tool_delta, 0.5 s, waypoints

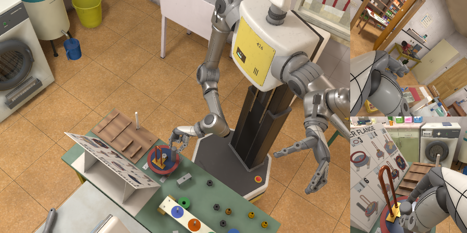R 33 1405 754, -35 80 -49, -81 0 59, 10, tips 15 32 134, 17 68 135, 7 48 69, -11 45 61. L 345 847 393, -81 22 -55, -57 -5 82, 104, tips 9 10 133, 25 -112 135, 6 -113 135, -11 -113 131. Base. Camera 2363, 2 83 55, 100 -3 0

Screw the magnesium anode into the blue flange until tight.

R500500500500500500509t499495500i500509500m500499506r500498507 L500500500500500500500 B500500500
